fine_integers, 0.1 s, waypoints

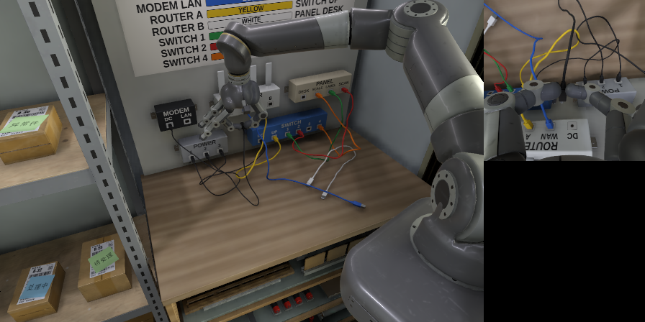R 695 -15 236, 14 -11 -98, 44 90 -4, 5, tips 0 -17 157, 30 126 155, 0 12 159, -30 127 155. Base. Camera 2 438 711, 68 -44 -59, -56 -82 -4
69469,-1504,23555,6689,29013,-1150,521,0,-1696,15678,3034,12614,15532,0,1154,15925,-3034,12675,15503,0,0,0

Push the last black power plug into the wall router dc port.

75432,-3165,22373,3523,29374,-1148,0,0,156,14528,3034,12574,15571,0,-1849,13745,-3034,12673,15505,33,0,-3
